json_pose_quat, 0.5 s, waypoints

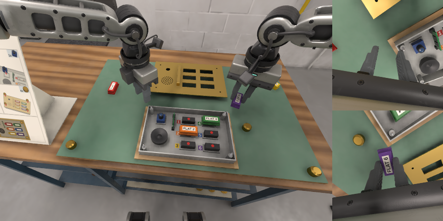R 432 -222 90, 0 0 -100, 44 90 0, 21. L 447 74 86, 0 0 -100, -77 -64 0, 36. Base. Head 0 53. Camera 114 0 447, 60 0 -80, 0 -100 0
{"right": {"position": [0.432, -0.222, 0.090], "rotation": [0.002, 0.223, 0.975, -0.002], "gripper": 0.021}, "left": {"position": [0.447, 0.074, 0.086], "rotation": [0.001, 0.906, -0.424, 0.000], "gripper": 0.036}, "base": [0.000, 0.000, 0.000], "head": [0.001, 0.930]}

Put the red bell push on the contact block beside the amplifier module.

{"right": {"position": [0.371, -0.181, 0.090], "rotation": [0.001, -0.205, 0.979, 0.001], "gripper": 0.000}, "left": {"position": [0.524, 0.179, 0.082], "rotation": [-0.002, 0.991, -0.135, -0.001], "gripper": 0.039}}
